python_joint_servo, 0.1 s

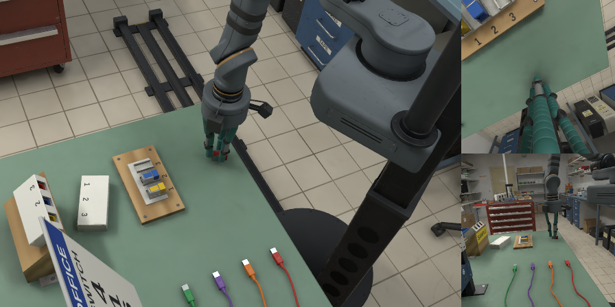R joints 15 -90 51 120 -3 11 -2, 294 268 885, 0 0 -100, 96 -27 0, 21. Torso joints 872. Base. Camera -62 947 1842, 27 -57 -78, -82 -56 12
arm.servo_j([0.257, -1.567, 0.883, 2.091, -0.045, 0.188, -0.036])
arm.gripper.move(0.021)
torso.move(0.872)
base.move(0.000, 0.000, 0.000)

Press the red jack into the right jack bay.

arm.servo_j([0.256, -1.563, 0.880, 2.090, -0.047, 0.193, -0.038])
arm.gripper.move(0.009)
